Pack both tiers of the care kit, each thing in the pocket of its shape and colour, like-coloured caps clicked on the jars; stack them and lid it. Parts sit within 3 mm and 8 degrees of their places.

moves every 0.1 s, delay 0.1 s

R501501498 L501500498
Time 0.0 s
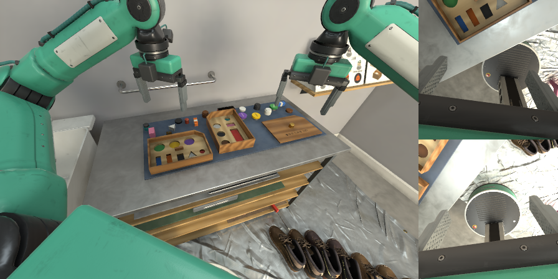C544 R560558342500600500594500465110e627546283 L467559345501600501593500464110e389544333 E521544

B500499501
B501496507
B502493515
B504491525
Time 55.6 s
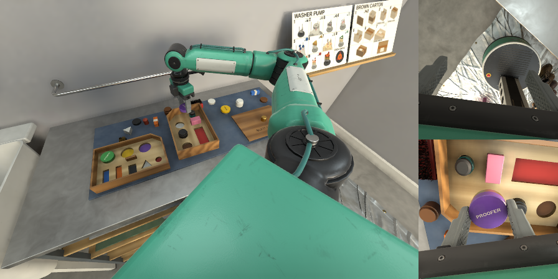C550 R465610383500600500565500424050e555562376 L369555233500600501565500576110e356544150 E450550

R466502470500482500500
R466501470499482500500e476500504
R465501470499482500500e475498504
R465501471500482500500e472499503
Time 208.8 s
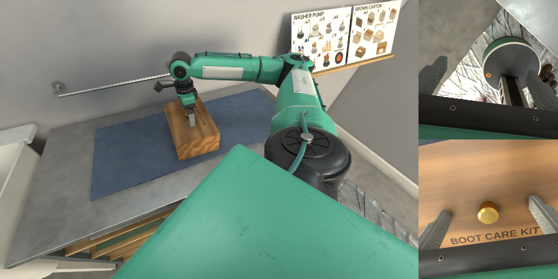C550 R473612375499600500464500593109e563564373 L369557234500600501565500576110e356544149 E450550

hold
R499497500
R499488500e508490498
R500476496
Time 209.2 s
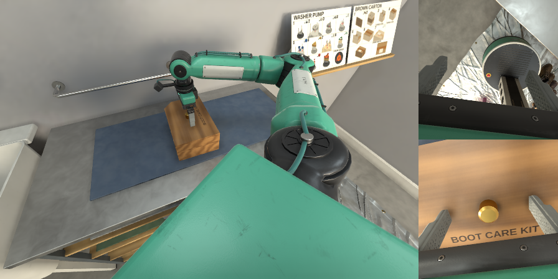C550 R473609375499600500464500593109e563561373 L369556234500600501565500576110e356544149 E450550

R502463489
R507461478
R512469465
R516478457
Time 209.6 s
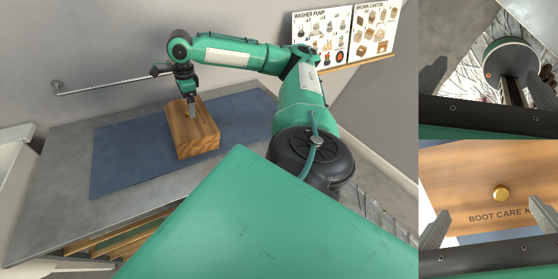C550 R477592365499600500464500593109e565557373 L369555234500600501565500576110e356544150 E450550

R517483454
R514487460
R510492471
R505496483
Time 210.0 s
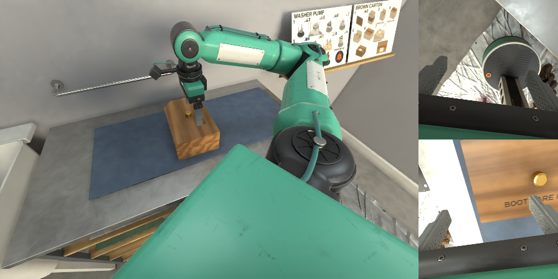C550 R484586349499600501464499593109e568555372 L369555234500600501565500576110e356544150 E450550

hold
R499501499
hold
hold
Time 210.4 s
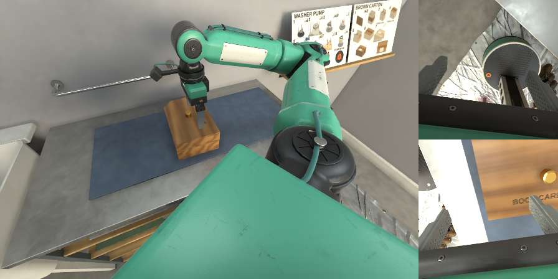C550 R484585347499600500464500593109e568555372 L369555234500600501565500576110e356544150 E450550

hold
hold
hold
hold
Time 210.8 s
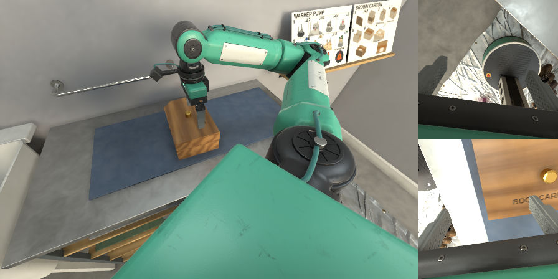C550 R484585347499600500464500593109e568555372 L369555234500600501565500576110e356544150 E450550

hold
hold
hold
hold
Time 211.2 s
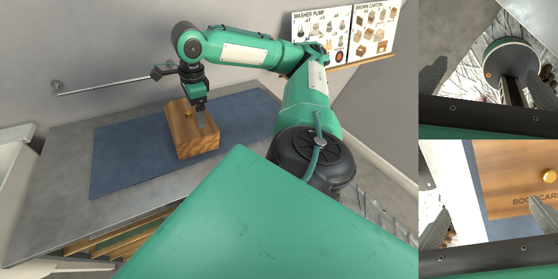C550 R484585347499600500464500593109e568555372 L369555234500600501565500576110e356544150 E450550

hold
hold
hold
hold
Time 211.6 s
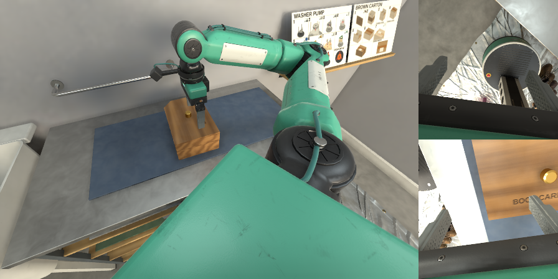C550 R484585347499600500464500593109e568555372 L369555234500600501565500576110e356544150 E450550

done
